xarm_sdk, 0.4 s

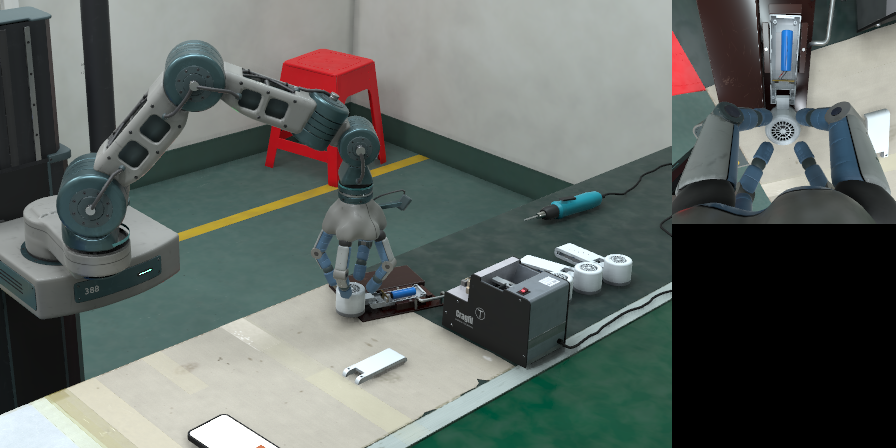R 481 326 66, 0 1 -100, 46 -89 -1, 49, tips 0 -34 157, 34 0 157, 0 34 158, -35 0 157. Camera 1705 -871 964, -66 62 -42, 68 74 3
arm.set_servo_cartesian([481.4, 325.9, 65.7, -179.7, -0.4, 27.6])
arm.set_gripper_position(260)
arm.move_thumb(0.0, -33.9, 157.2)
arm.move_index(34.5, 0.0, 157.2)
arm.move_middle(0.0, 34.1, 157.5)
arm.move_ring(-34.5, 0.0, 157.2)

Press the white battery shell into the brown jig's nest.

arm.set_servo_cartesian([491.9, 362.8, 81.7, -179.6, 0.0, 26.0])
arm.set_gripper_position(114)
arm.move_thumb(0.0, -21.2, 157.4)
arm.move_index(17.7, 0.0, 157.2)
arm.move_middle(0.0, 21.8, 157.6)
arm.move_ring(-17.8, 0.0, 157.2)
